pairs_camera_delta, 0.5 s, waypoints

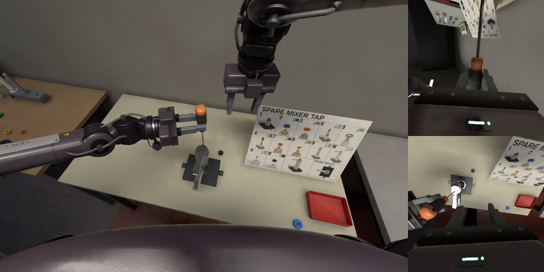R 103 -74 438, 0 57 82, 100 -2 1, 56. L -10 -41 484, 98 -12 15, -18 -81 56, 31. Base. Head 0 55. Camera 735, 0 -57 -82

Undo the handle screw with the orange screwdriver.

R: position x=-101 y=-20 z=-30 rotation rx=-0.1 ry=-4.6 rz=-6.5 | L: position x=+0 y=+0 z=-1 grip=-31 | base forward=+0 left=+0 turn_left=+0.0
